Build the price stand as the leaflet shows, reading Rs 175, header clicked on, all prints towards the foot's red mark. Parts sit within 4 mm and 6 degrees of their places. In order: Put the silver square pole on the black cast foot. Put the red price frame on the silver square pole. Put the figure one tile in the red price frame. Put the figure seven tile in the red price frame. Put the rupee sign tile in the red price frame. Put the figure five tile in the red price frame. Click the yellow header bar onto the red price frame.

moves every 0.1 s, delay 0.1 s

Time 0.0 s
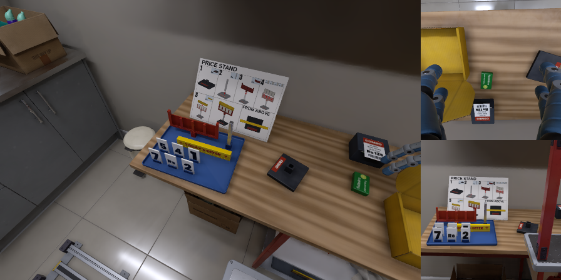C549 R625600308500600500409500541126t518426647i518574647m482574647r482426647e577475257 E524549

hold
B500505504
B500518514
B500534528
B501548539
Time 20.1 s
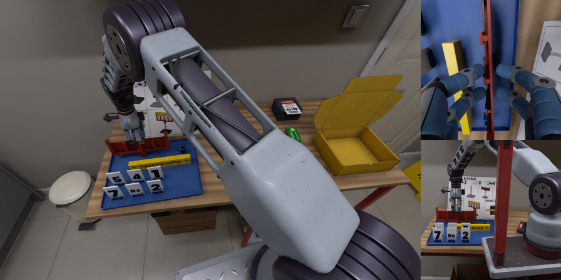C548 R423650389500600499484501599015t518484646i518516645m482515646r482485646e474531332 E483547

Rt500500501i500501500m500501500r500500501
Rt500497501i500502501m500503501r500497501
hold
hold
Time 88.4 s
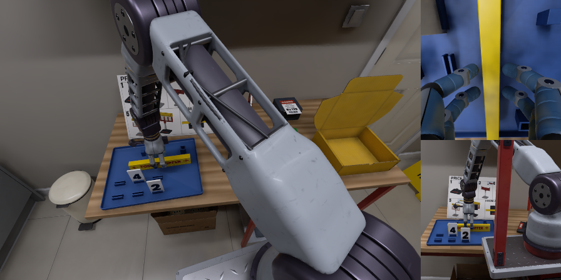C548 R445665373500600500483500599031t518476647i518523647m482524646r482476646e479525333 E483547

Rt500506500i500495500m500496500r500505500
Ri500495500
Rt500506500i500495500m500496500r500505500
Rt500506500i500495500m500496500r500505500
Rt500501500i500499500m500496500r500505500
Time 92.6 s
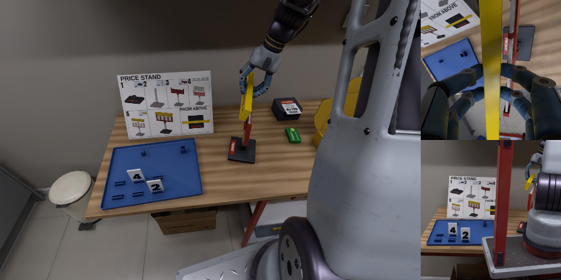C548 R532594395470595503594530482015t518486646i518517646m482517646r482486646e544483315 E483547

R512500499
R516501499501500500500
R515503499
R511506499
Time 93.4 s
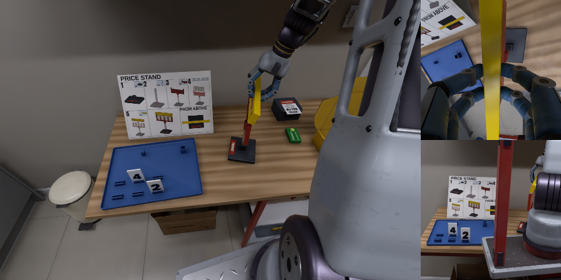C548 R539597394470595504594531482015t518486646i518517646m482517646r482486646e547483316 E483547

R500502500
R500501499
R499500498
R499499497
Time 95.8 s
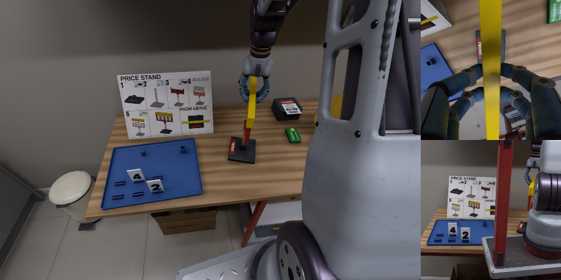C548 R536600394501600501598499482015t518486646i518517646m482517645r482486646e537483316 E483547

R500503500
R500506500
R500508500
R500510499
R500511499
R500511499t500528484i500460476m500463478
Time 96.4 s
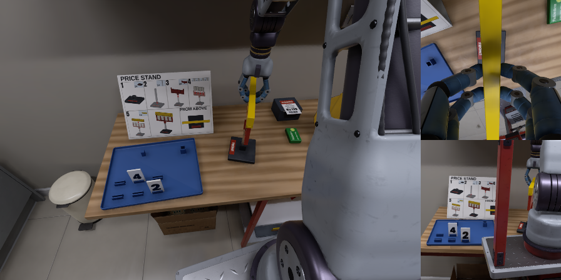C548 R536600395501600502598499482015t518486646i518517646m482517645r482486645e537484317 E483547

R500512499
R500511499
R500508499
R500504499
R500501499
R500499499
R500497500
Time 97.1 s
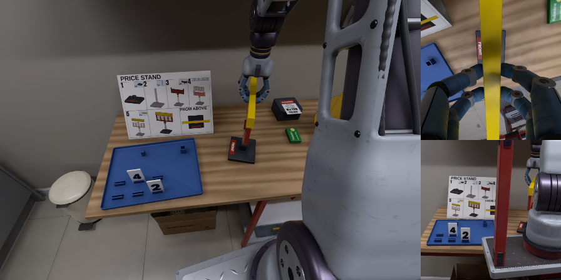C548 R536600394501600501598499482015t518486646i518517646m482517645r482486645e537483317 E483547

R500496500
R500496500
hold
hold
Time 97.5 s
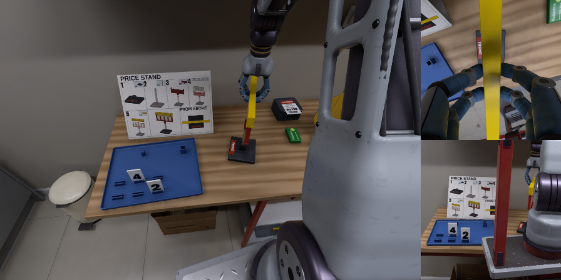C548 R536599394501600501598499482015t518486646i518517646m482517645r482486645e537483316 E483547

hold
R500501500t500515494i500478491m500479492r500520491
R500503500t500501500i500499500m500499500r500501500
Rt500499500i500501500m500500499r500499500
Rm500500499
Rt500500499m500500499
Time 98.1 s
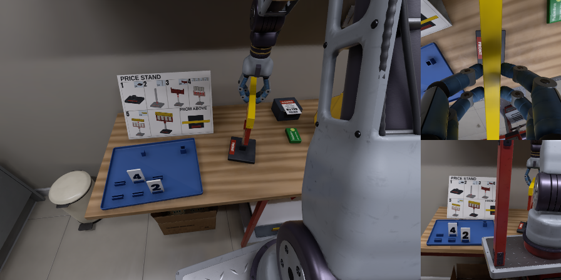C548 R536600394501600501598499482020t518484647i518519647m482519646r482484646e537483316 E483547

Rt500500499i500500499r500500499
Rt500495500i500504500m500504500r500496500
R500499500t500489500i500509500m500510501r500490500
R500494500t500489500i500509500m500510501r500489501
R500487500t500494500i500505500m500506501r500493501
R500479500i500501500m500501500
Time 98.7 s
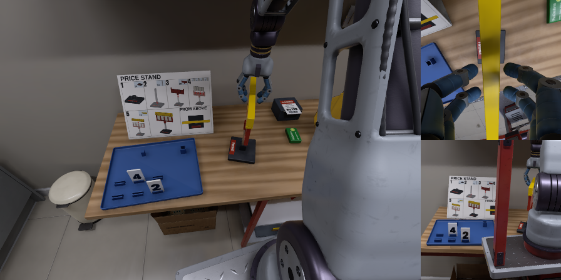C548 R536599394501600501598499482037t518474646i518527646m482527646r482476646e537483316 E483547

R500473499m500499500
R500469490
R500469478
R501477466
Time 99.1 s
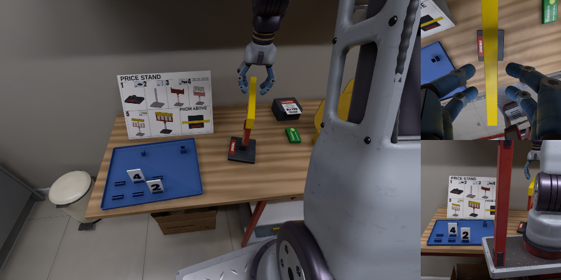C548 R536589393501600502598499482040t518472646i518528646m482528646r482473647e538480310 E483547

R501486460
R501492461
R501494466
R501496474
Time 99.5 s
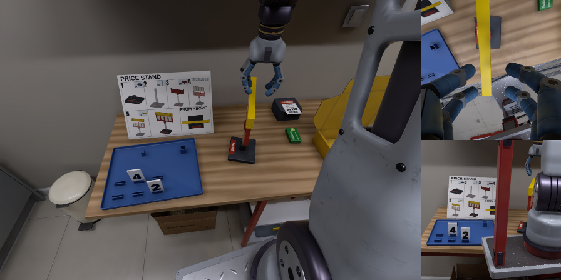C548 R536582378501600502598499482040t518472646i518528646m482528646r482473647e538473295 E483547

R500497481
R500499490
hold
hold
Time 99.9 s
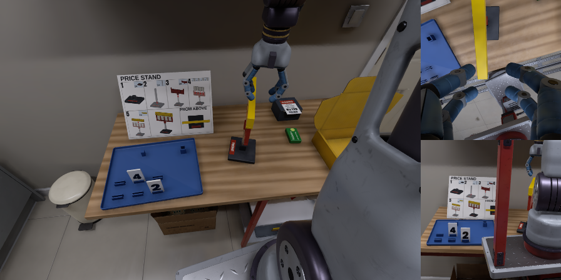C548 R536580369501600502598499482040t518472646i518528646m482528646r482473647e538470287 E483547

hold
hold
hold
hold
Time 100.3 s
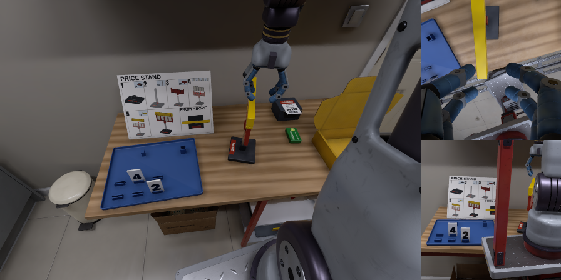C548 R537580369501600501598499482040t518472646i518528646m482528646r482473647e538470287 E483547

hold
hold
hold
hold
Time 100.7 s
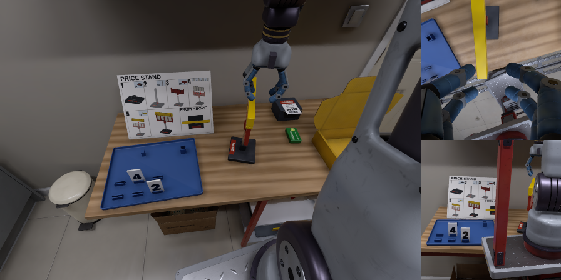C548 R537580369501600501598499482040t518472646i518528646m482528646r482473647e538470287 E483547

done
